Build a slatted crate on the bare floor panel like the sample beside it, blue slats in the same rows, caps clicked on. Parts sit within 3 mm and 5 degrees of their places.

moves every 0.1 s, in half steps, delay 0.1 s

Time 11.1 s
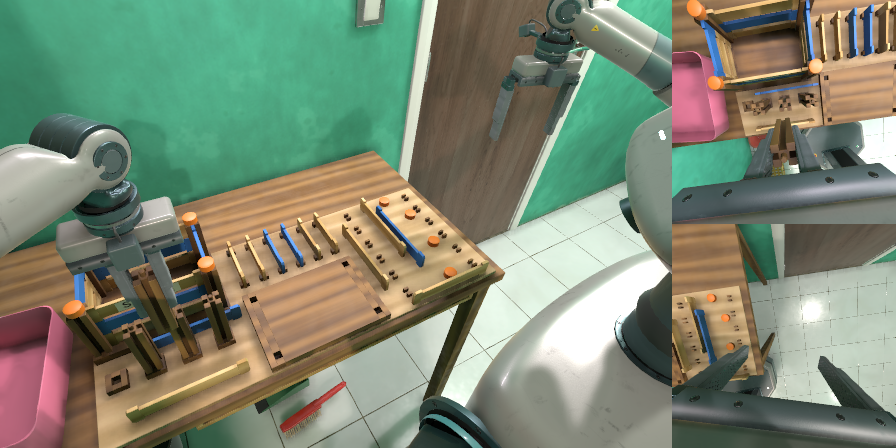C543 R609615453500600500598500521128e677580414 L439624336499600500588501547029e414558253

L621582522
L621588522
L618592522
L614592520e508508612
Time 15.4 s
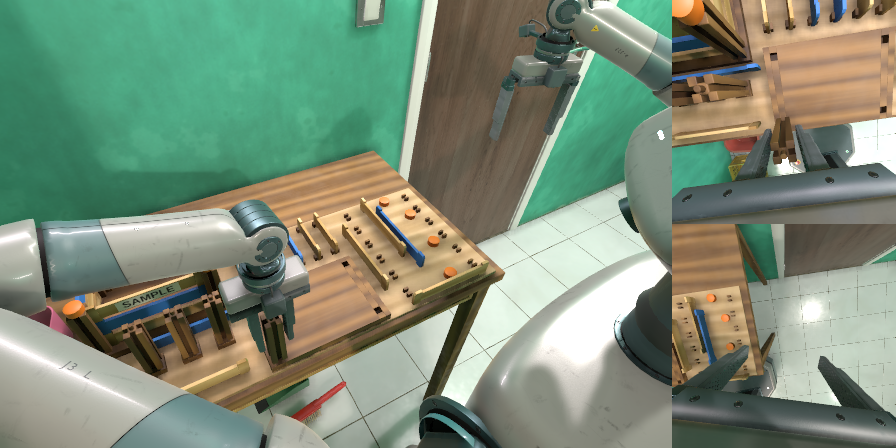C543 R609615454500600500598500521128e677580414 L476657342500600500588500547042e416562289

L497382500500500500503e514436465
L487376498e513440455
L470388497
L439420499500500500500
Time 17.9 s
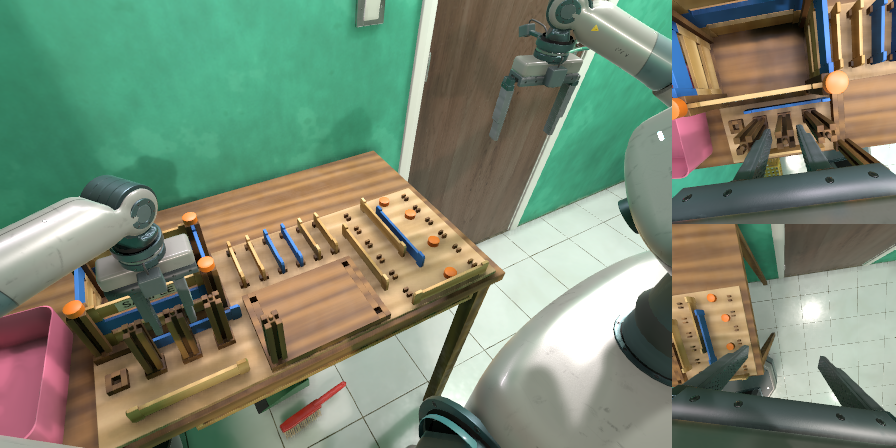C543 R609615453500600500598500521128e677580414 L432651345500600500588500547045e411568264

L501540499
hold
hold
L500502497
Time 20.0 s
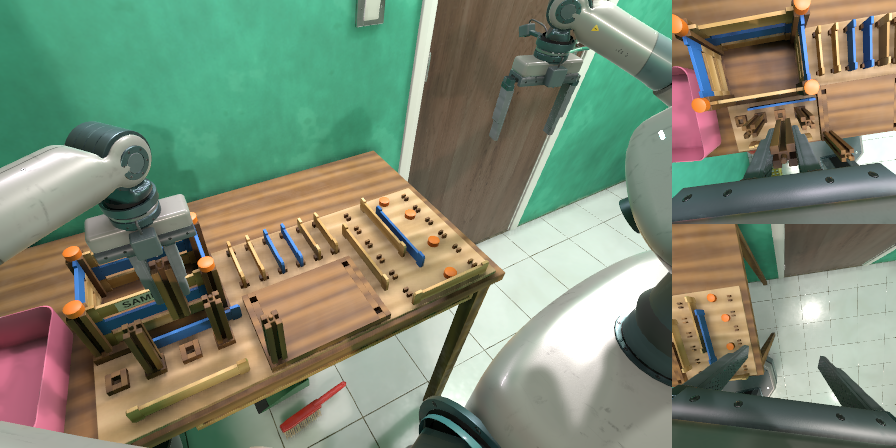C543 R609615453500600500598500521128e677580414 L436629348500600500588500547029e414557266

L605476578
L613504584
L614528585
L614544585e540490632
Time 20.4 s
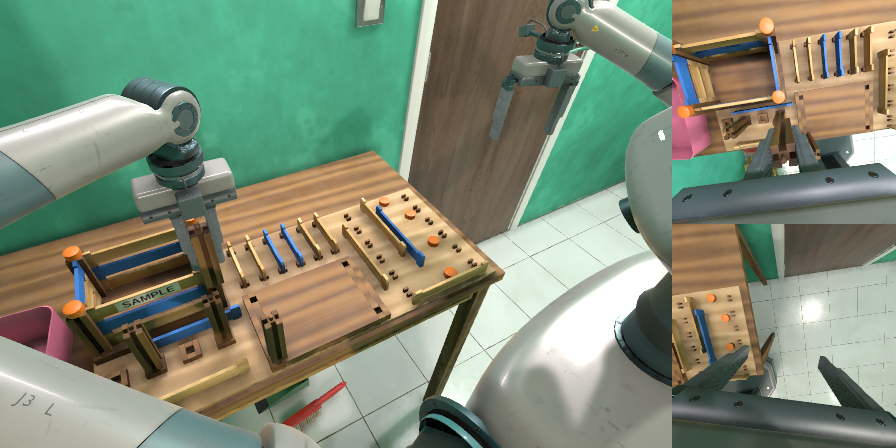C543 R609615454500600500598500521128e677580414 L452623359500600500589501547029e419549281

L614554585501498499500
L614558585
L614560582
L613560584e563516630
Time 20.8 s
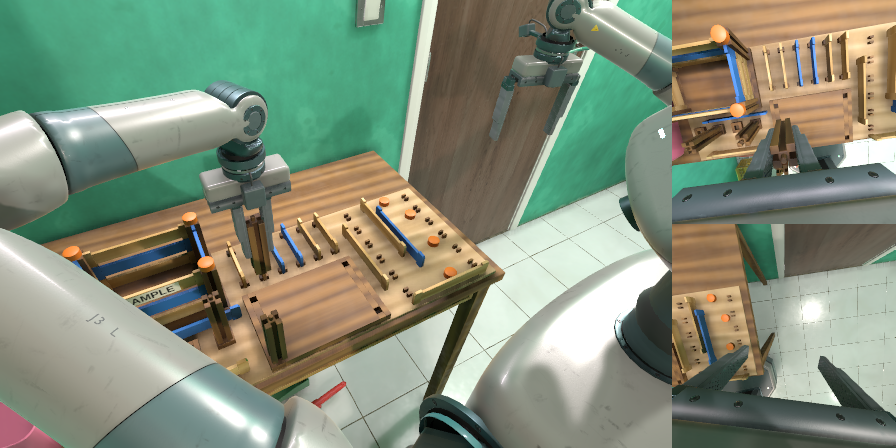C543 R609615454500600500598500521128e677580414 L469630372499600499588501547029e426548301

L613562584
L613562584
L611562582
L610562581
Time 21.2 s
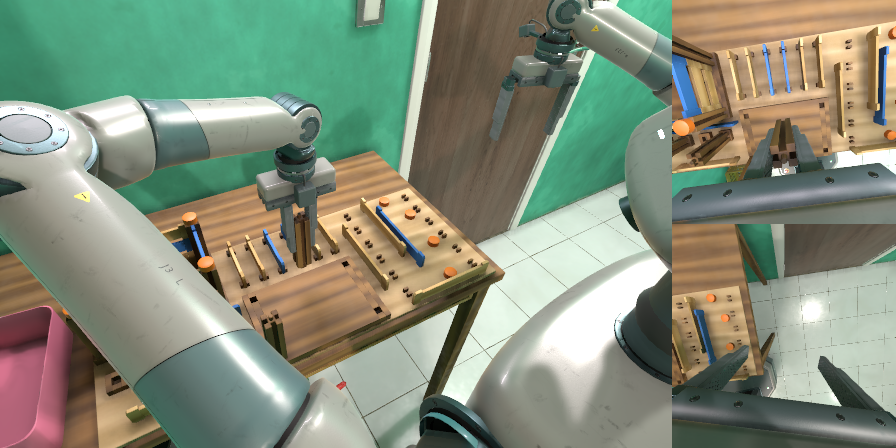C543 R609615454500600500598500521128e677580414 L487640386500600499588501547029e436551321

L599560572e578538602
L581558558
L558546542
L535532523
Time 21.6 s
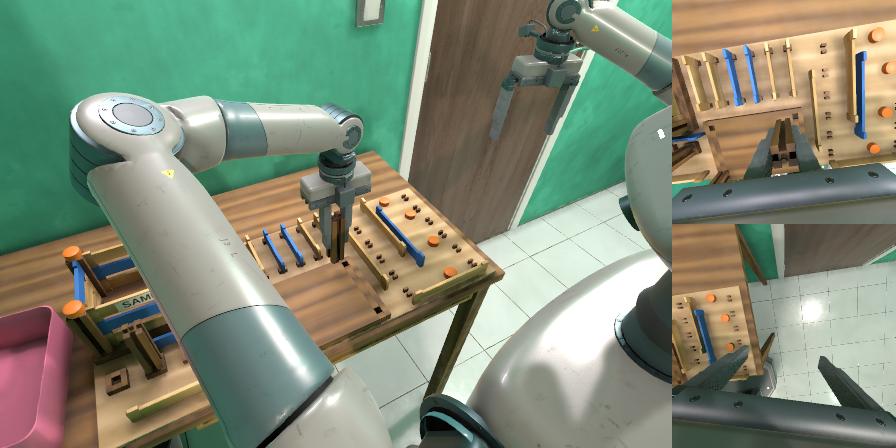C543 R609615454500600500598500521128e677580414 L504650397500600499588501547029e449557337

L517518509
hold
hold
hold
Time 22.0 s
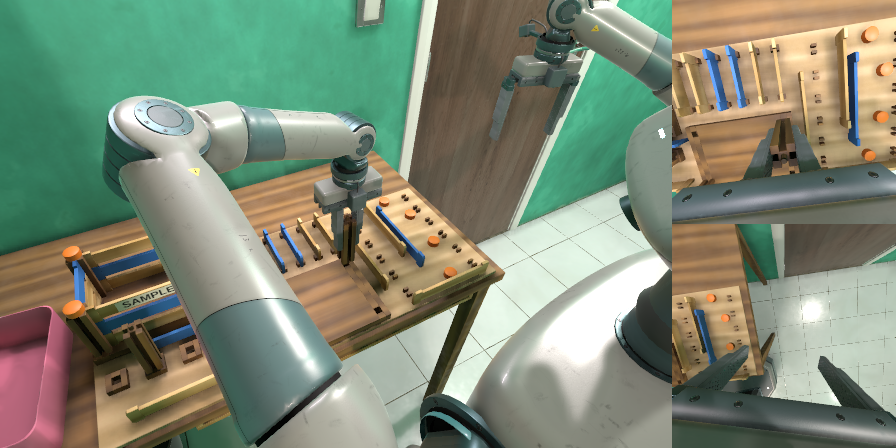C543 R609615454500600500598500521128e677580414 L508654400500600500588500547029e452559341

hold
L499500499
L500502500
L499506501
L500510500
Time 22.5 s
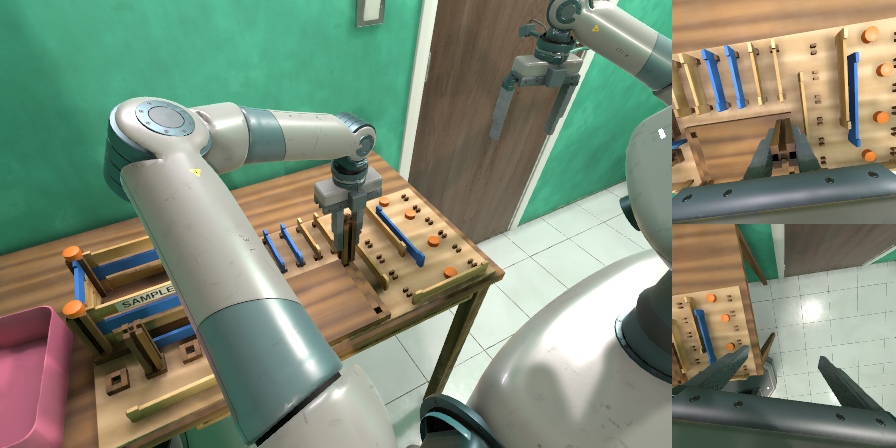C543 R609615454500600500598500521128e677580414 L508655401500600500588500547029e452560342

L500512500
L500514497
L500514497
L500514497
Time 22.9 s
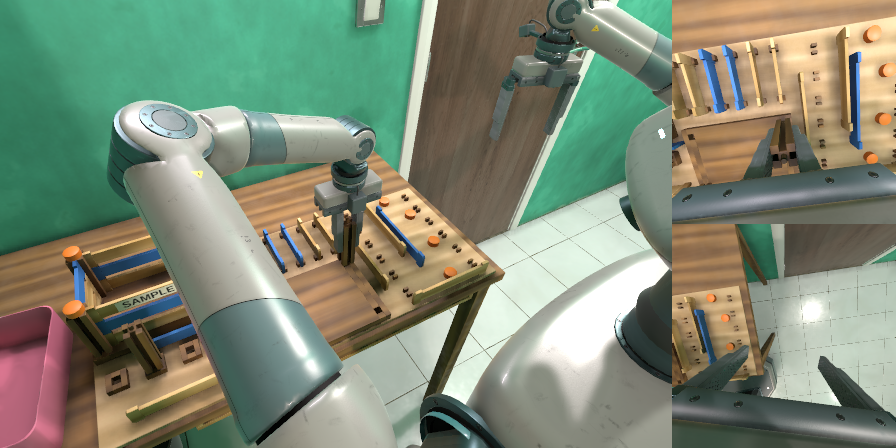C543 R609615454500600500598500521128e677580414 L508657401500600500588500547029e452561342

L500516497
L500512497
L500508497
hold
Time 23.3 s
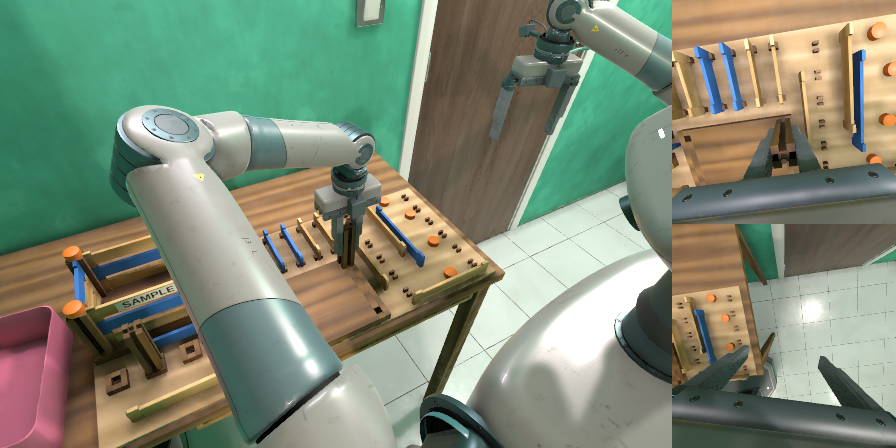C543 R609615454500600500598500521128e677580414 L508659401500600500588500547029e452563343

hold
L500500497500500500513
hold
hold
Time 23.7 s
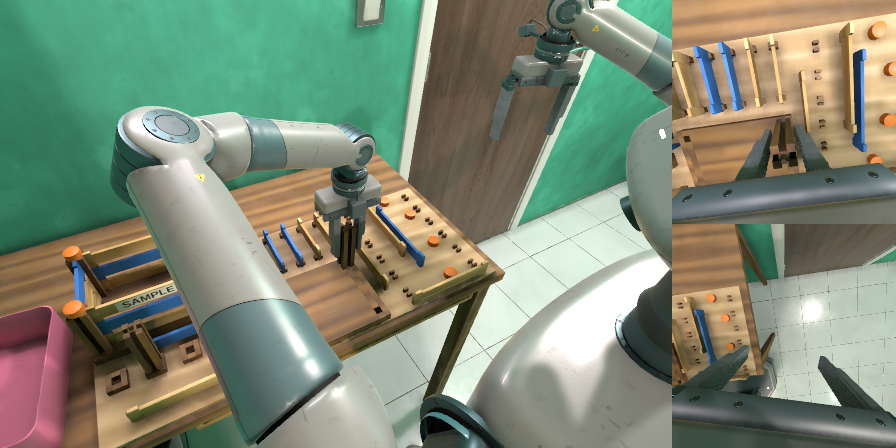C543 R609615454500600500598500521128e677580414 L508660401500600500588500547042e452563343

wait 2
L500492497
L499480499500500500503
L499454499
L499424499e505458487
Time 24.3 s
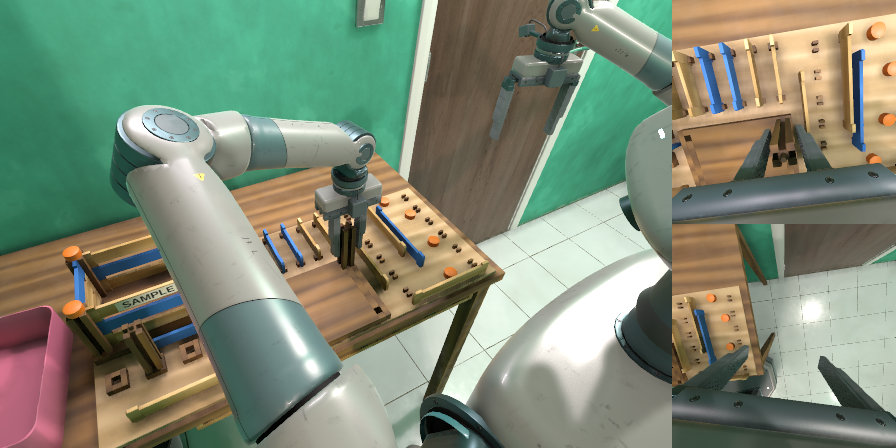C543 R609615454500600500598500521128e677580414 L508658401500600500588500547045e452563343

L499392496e505442479
L495372491e504432472
L482374481e494436462
L462392467
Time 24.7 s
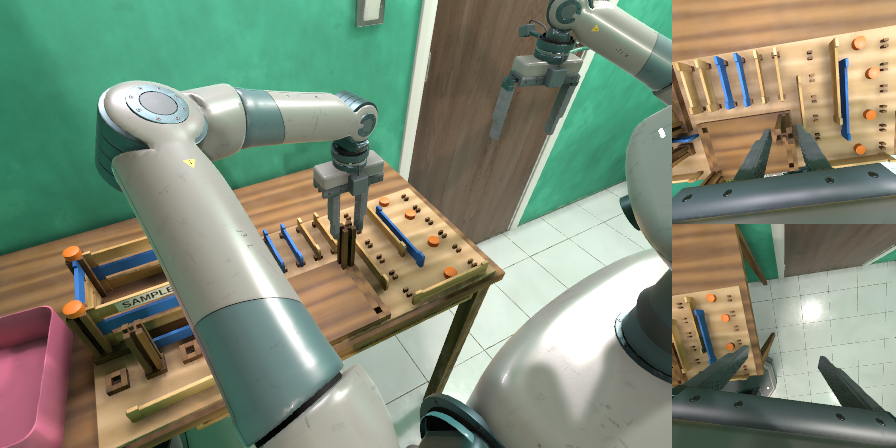C543 R609615454500600500598500521128e677580414 L508642401500600500588500547045e453554340

L433428448
L407458428
L389484415e416496403
L381496406e412504393
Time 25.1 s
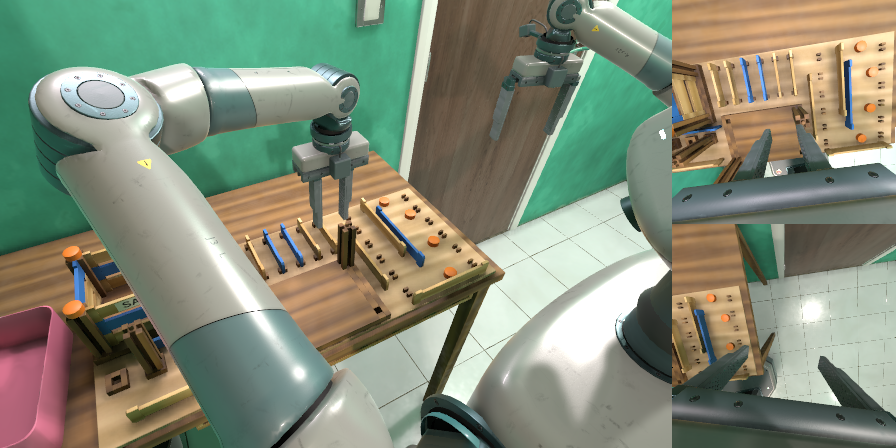C543 R609615454500600500598500521128e677580414 L497631393500600500588500547045e446548330

L375504403e415510388
L374506402e418516382
L374506402e423522378
L374506402e428526376
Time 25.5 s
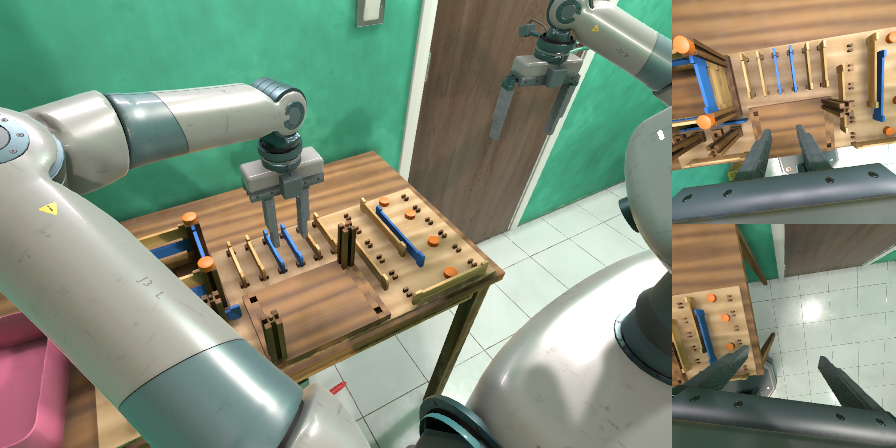C543 R609615453500600500598500521128e677580414 L478632380500600500588500547045e432548312

L374506402e436530374
L372506400e444530372
L372506400e451534371
L374508402e458536372
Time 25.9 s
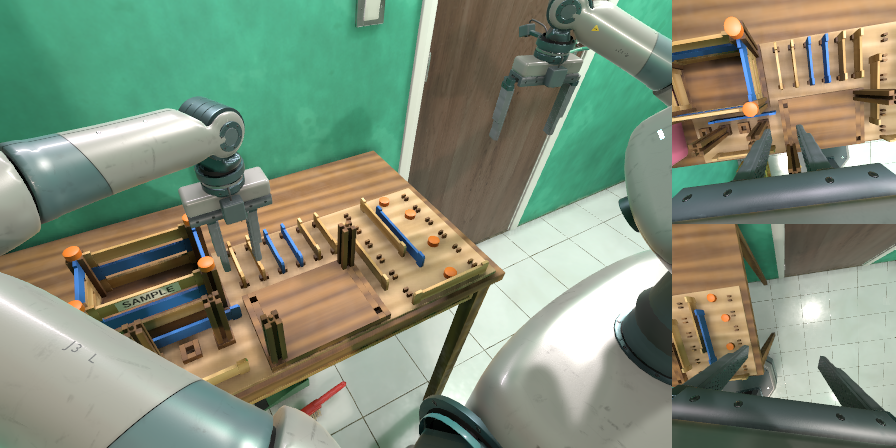C543 R609615453500600500598500521128e677580414 L458633365500600500588500547045e421552292

L374508402e465540374
L374508402e472542376
L374508402e479542380
L381508406e486542390
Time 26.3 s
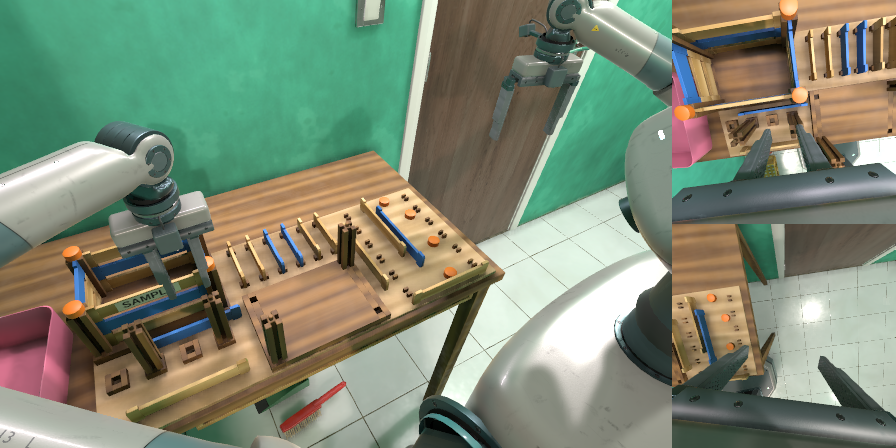C543 R609615453500600500598500521128e677580414 L437634351500600500588500547045e414558271

L396508417499498501500e491538408
L416510433e496530430
R501498499 L442508455
L468504475
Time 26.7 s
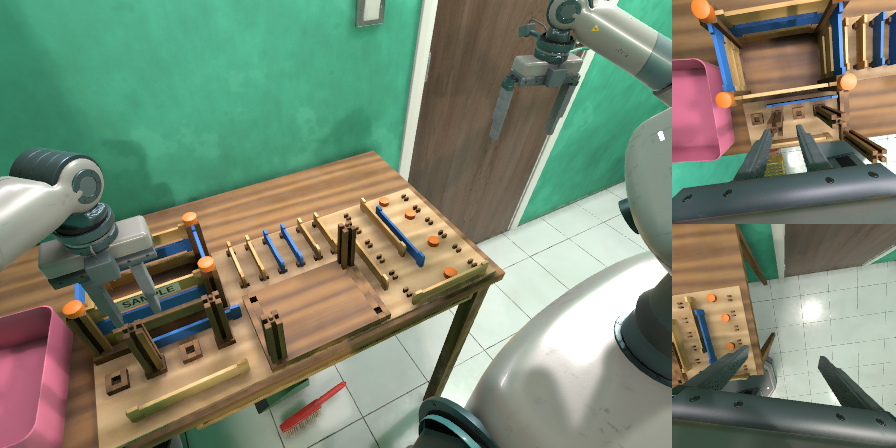C543 R609615453500600500598500521128e677580414 L421636339500600500588500548045e412564255

L486502488
hold
hold
hold
L500510497500502500500
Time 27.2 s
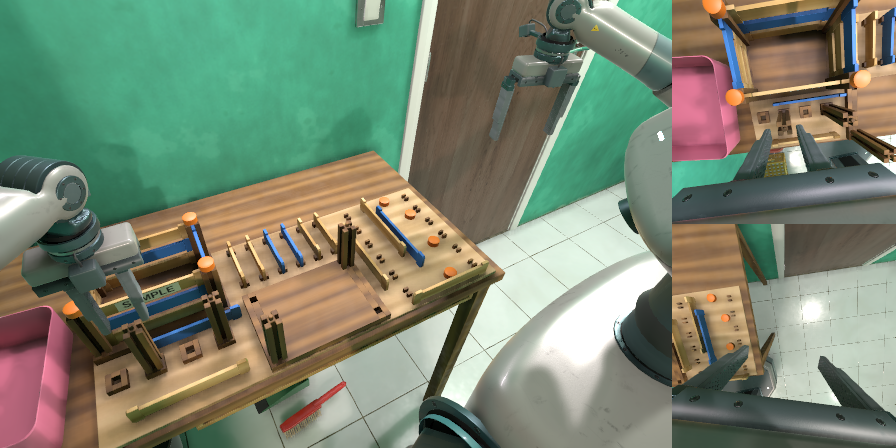C543 R609615453500600500598500521128e677580414 L418636337500600500588500548045e412566252

L501524499
L501554499
L501580499500502500500
L500600497
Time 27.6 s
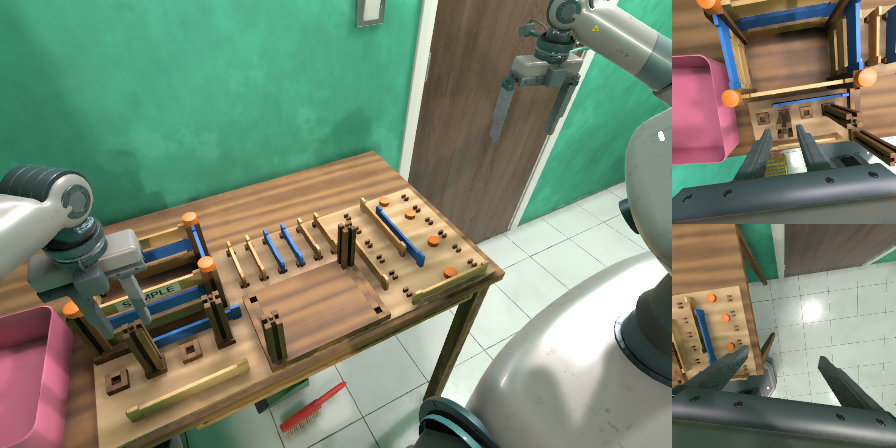C543 R609615453500600500598500521128e677580414 L418641337500600500588500547045e411567252

L500604497e491536511
L500588497e493530510
L503564497e495518510
L501538499
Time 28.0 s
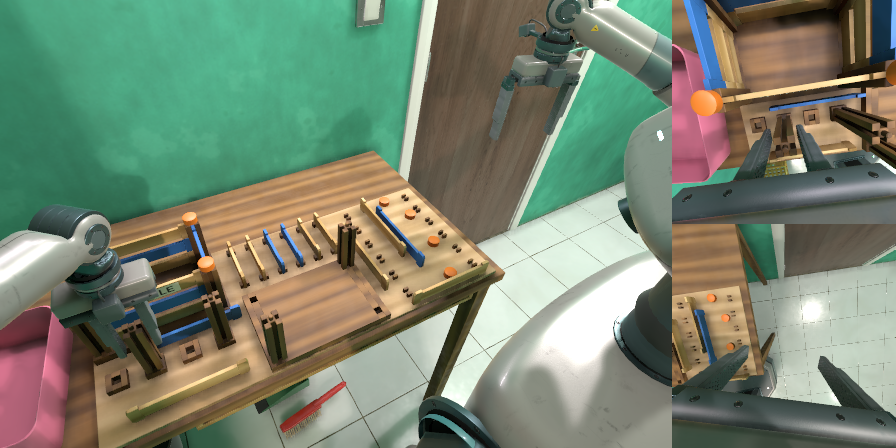C543 R609615453500600500598500521128e677580414 L418656337500600499588500547045e410573254

L501520499
hold
hold
hold
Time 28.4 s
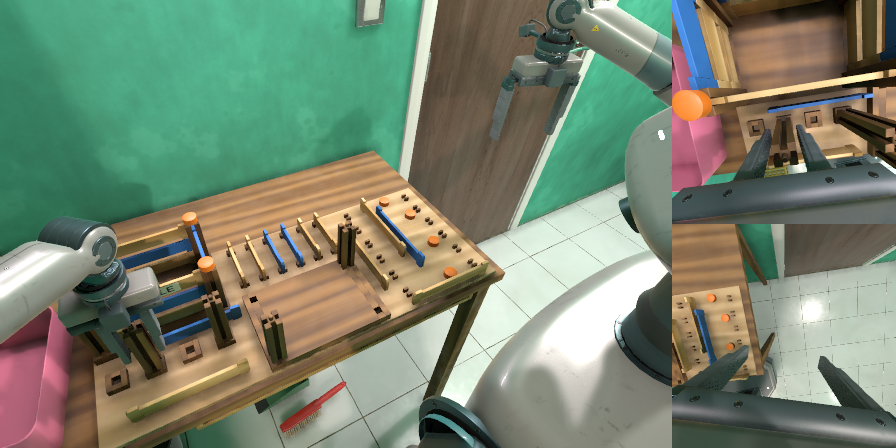C543 R609615453500600500598500521128e677580414 L418660337500600499588500547045e410574254

L501498499501500501460
L501498499501500501460
L500498497500500500470
L500498497
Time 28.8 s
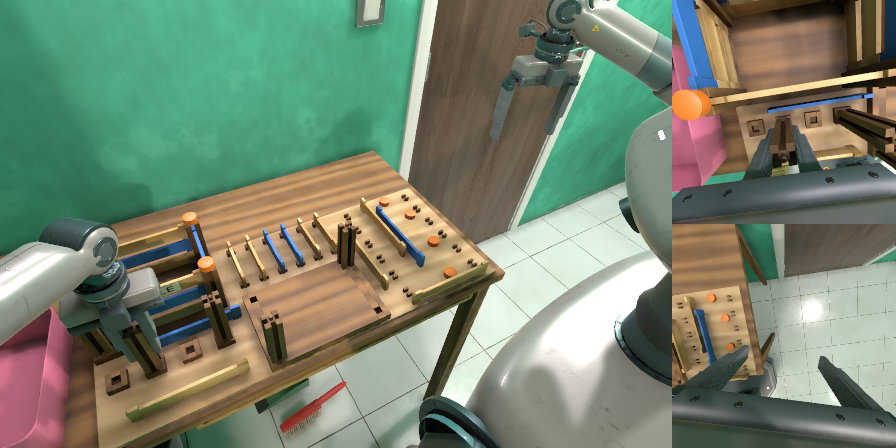C543 R609615453500600500598500521128e677580414 L418660337500600500588500547029e410574254

hold
L500494497
L500486497
L501464499
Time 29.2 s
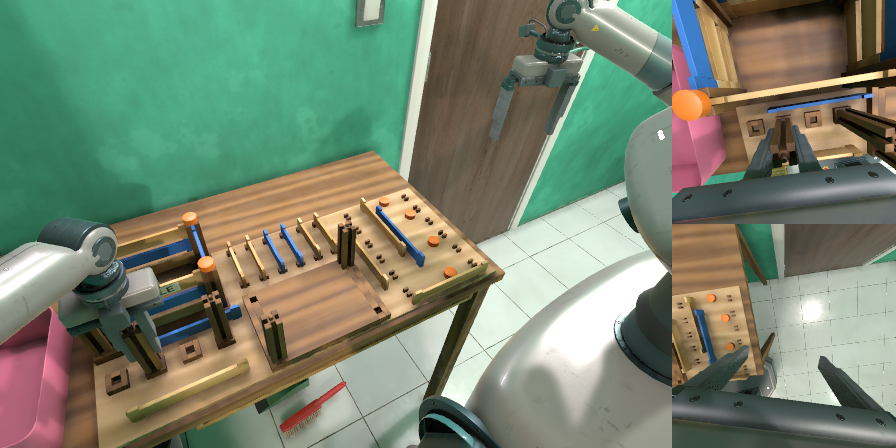C543 R609615454500600500598500521128e677580414 L418660337500600500588500547029e410574254

L504438502
L514410512
L527392524
L544382538e511440541
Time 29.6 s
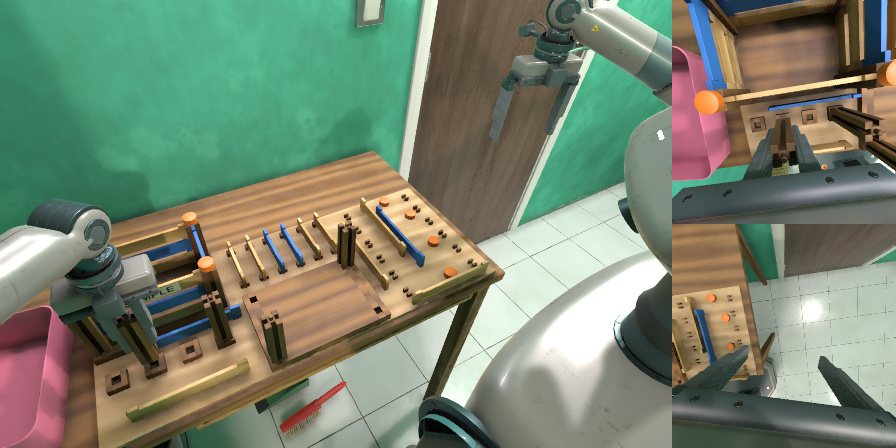C543 R609615453500600500598500521128e677580414 L419651338500600500588500547029e410572254

L556380552500500500500e515432557
L568384562e517430571
L574390568e522428580
L582402574e525432589
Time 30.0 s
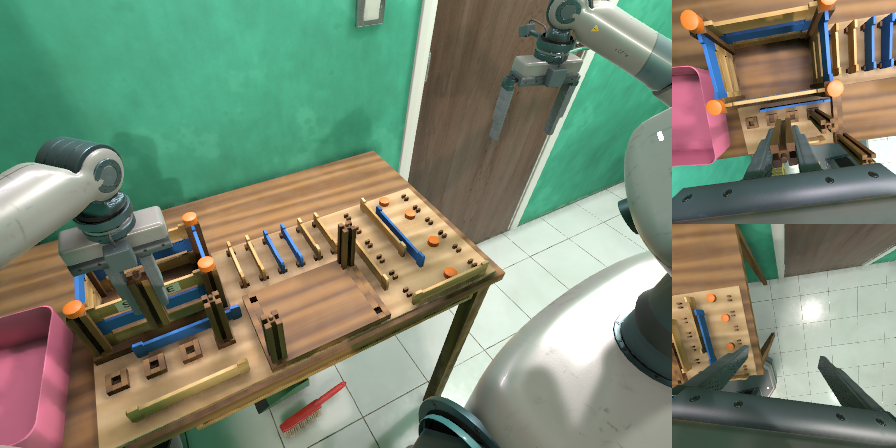C543 R609615453500600500598500521128e677580414 L428633346500600500588500547029e412562261

L587418580e530434597
L596442586
L600468590
L596502589
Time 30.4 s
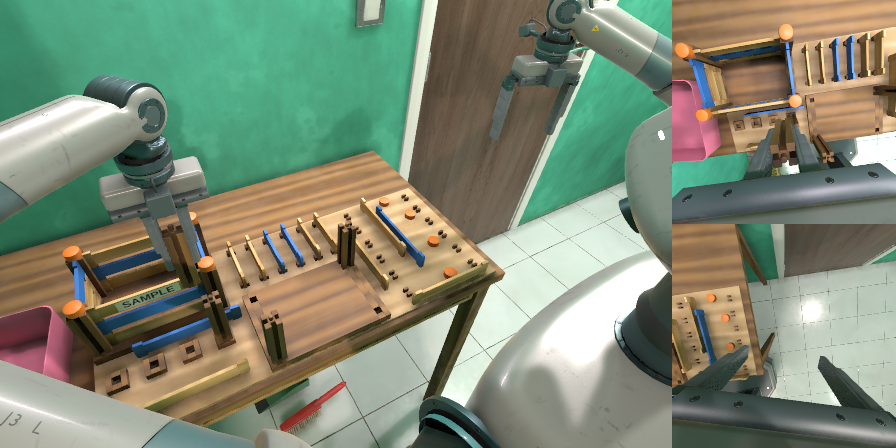C543 R609615453500600500598500521128e677580414 L441621358499600499588501547029e417552275

L587536580e528494607
L571574565501498499500e518518593
L553604549e510534578
L537626531e499552561
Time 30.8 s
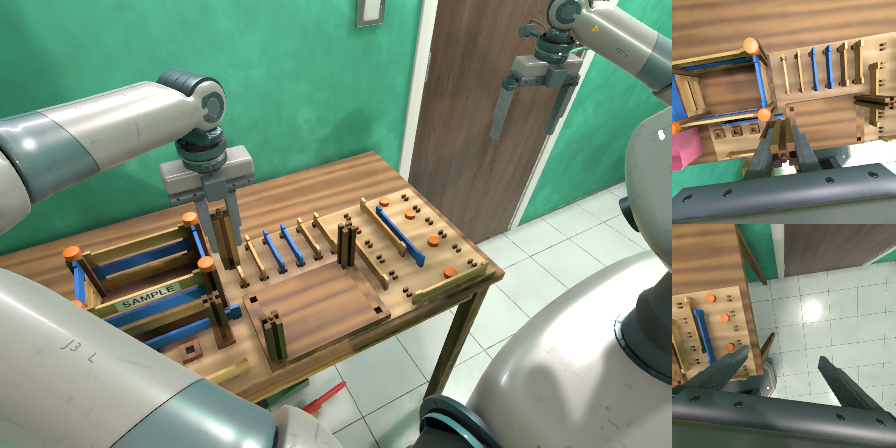C543 R609615454500600500598500521128e677580414 L455626371499600499588501547029e422549291

L522634518e494560549
L512624508
L506604500
L503572497
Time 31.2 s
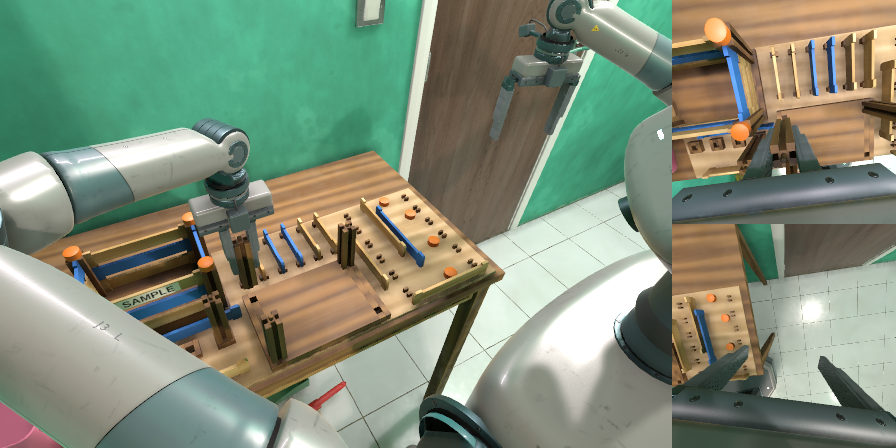C543 R609615454500600500598500521128e677580414 L459647374500600499588500548029e421557300

L502544496
L500520497
hold
hold
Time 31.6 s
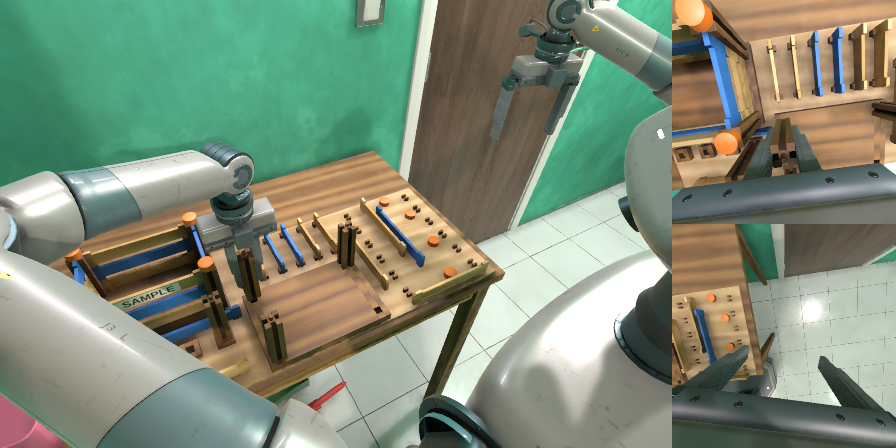C543 R609615454500600500598500521128e677580414 L459654374500600500588500548029e420563302

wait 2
L499502499
L499504499
L499508499
L500512497
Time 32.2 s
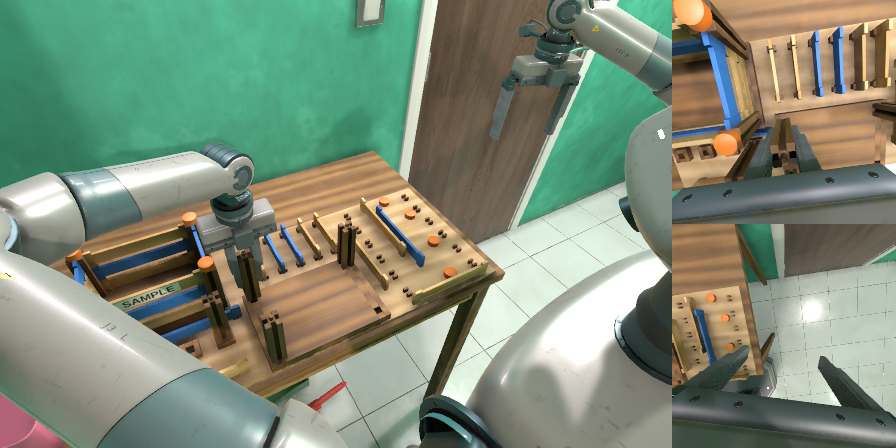C543 R609615454500600500598500521128e677580414 L459655374500600500588500548029e420563302

L500514497
L500514497
L500514497
L500514497
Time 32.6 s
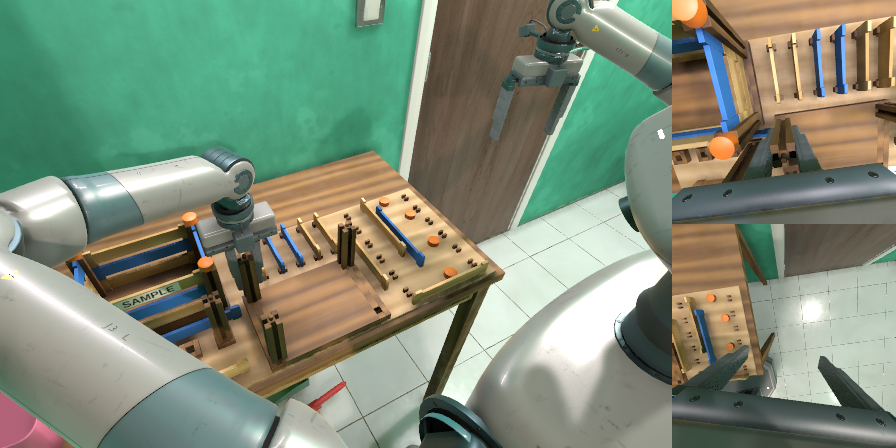C543 R609615454500600500598500521128e677580414 L459657374500600500588500548029e420564302

L500514497
hold
hold
hold
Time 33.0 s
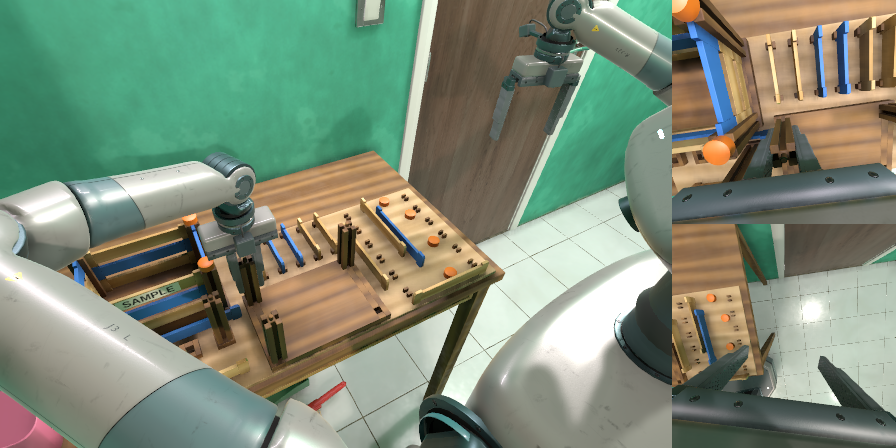C543 R609615454500600500598500521128e677580414 L459659374500600500588500548029e420566303

L500502497501502501513
hold
hold
L499498499500500500500
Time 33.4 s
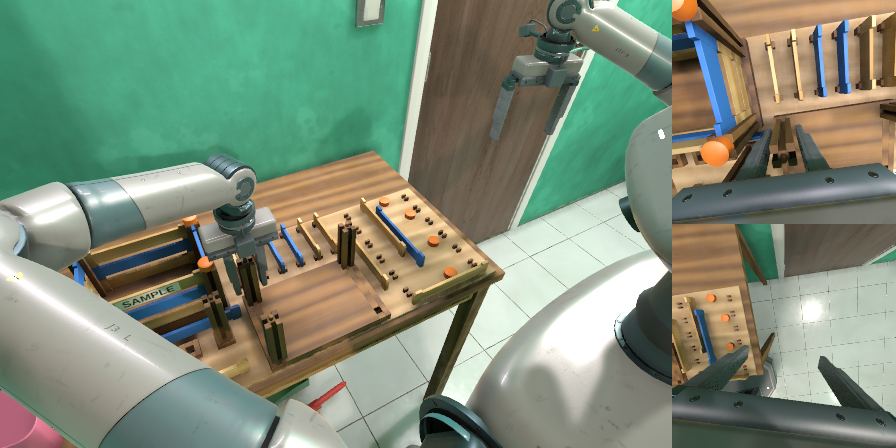C543 R609615454500600500598500521128e677580414 L459660374499600500588500547042e420566303

hold
L497492497
L500486497
L500462497500500500503e503480494
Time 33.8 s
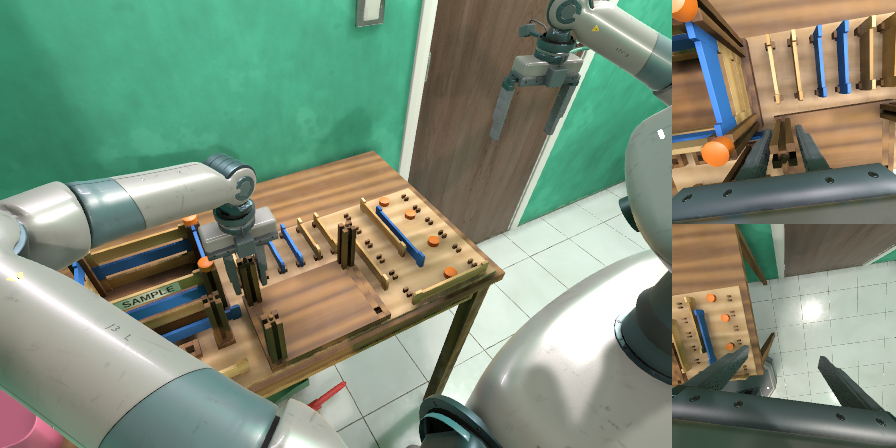C543 R609615454500600500598500521128e677580414 L459659374500600500588501547042e420566303

L500432497e506464489
L499398496e511446482
L499374493e512436475
L491376478
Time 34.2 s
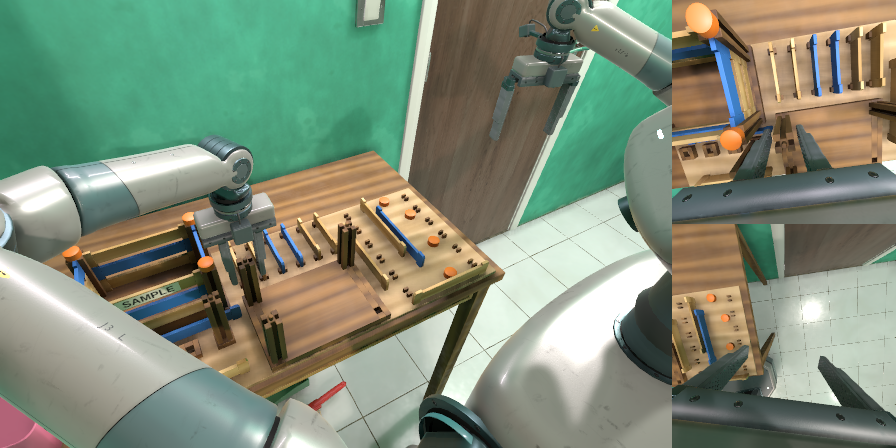C543 R609615454500600500598500521128e677580414 L459649374499600500588500547045e421561301

L483392461
L467434429
L453472405
L447502396e467516394
